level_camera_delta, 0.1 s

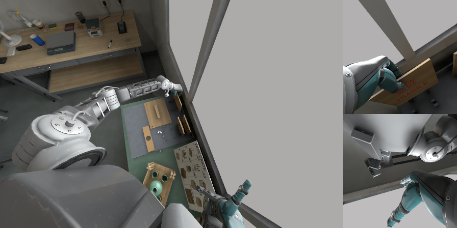R 181 307 -103, 33 -72 62, -31 -70 -64, 96, tips 15 -12 123, 21 106 124, 4 106 125, -13 107 122. L 47 820 486, 1 100 0, -95 1 -31, 1, tips 15 -39 124, 24 -54 125, 6 -54 125, -10 -42 56. Base. Head 45 69. Camera 1013, 0 93 36, 100 0 0

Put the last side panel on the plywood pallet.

R500500500t500500500i500500500m500500500r500500500 L500436500500500500499t502482494i498508497m499509496r500500500 B500500500 E500500
